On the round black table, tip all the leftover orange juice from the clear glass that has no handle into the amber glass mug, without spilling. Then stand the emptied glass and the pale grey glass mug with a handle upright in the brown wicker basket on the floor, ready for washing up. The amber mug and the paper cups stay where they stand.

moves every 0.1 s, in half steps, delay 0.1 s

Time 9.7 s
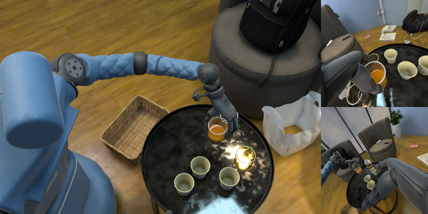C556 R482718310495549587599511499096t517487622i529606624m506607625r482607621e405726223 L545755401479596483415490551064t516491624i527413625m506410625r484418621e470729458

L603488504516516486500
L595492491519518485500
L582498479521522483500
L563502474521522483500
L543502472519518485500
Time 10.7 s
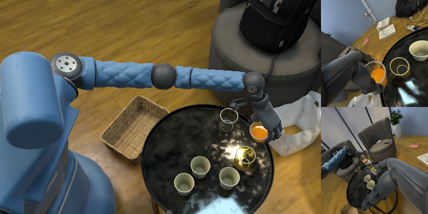C556 R482718309495549587599511499096t517487622i529606624m506607625r482607621e404726223 L581756396497599512431489571064t518492624i527412625m506411625r484418621e493709426

Lt502469495
hold
L496498497503500496500
L497500495505504493500
L495504491510506489500
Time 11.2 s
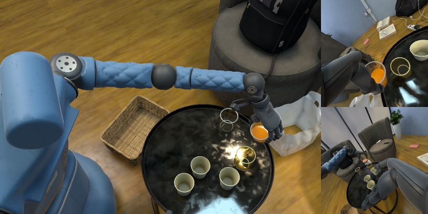C556 R482718309495549587599511499096t517487622i529606623m506607625r482607621e404726223 L581756396499599513431490571064t518492624i527412625m506411625r484418621e493710426

L496506487517508484500
L494510485522512479500
L491510482522514477500
L489512482522514475500
L487512482522514473500
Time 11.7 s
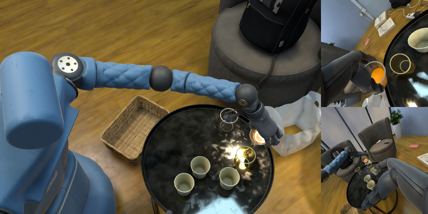C556 R482718309495549587599511499096t517487622i529606624m506607625r482607621e404726223 L581759393517595528436489576064t518492624i527412625m506411625r484418621e490717430

L486510484521514473500
L488508486520514475500
L490504488518512475500
L490502488516510476500
L489502490514510478500
